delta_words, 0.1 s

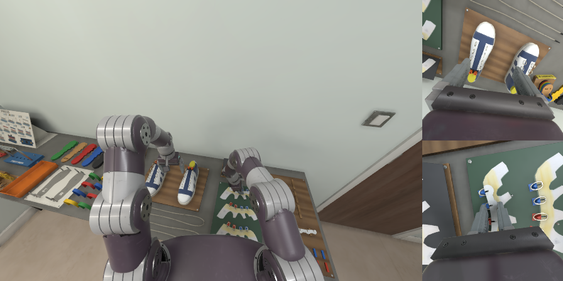R 193 857 429, 42 91 -6, -14 0 -99, 23. L -203 634 433, 0 100 0, -100 0 2, 94. Base. Camera 884, 0 69 72, 100 0 0

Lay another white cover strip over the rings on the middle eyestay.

R right 5 up 18 near 4 tipaway 0 L right 0 tipaway 0 B500500500
